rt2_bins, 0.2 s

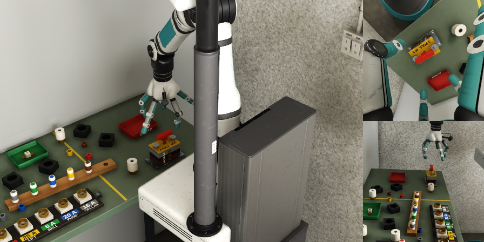R 411 -118 182, 0 0 -100, 100 -7 0, 112, tips 0 -64 147, 113 -36 129, 38 51 146, -37 52 147, -113 -37 129. Base. Camera -748 928 1250, 59 -57 -57, -70 -71 -1

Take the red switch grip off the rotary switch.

0 128 128 124 128 128 128 98 128 134 128 128 128 128 124 124 129 131 123 128 128 128 128 128 128 128
